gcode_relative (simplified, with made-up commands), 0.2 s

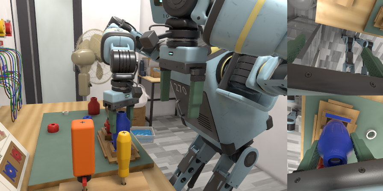R 421 107 115, 0 0 -100, 89 45 0, 58. L 360 332 256, -1 0 -100, 0 -100 0, 110. Base. Camera 593 705 383, -37 -90 -25, -93 37 5

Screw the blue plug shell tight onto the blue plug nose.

T1 G91 G1 X0.0 Y0.1 Z1.0 A0.0 B0.0 C2.5 S52.2
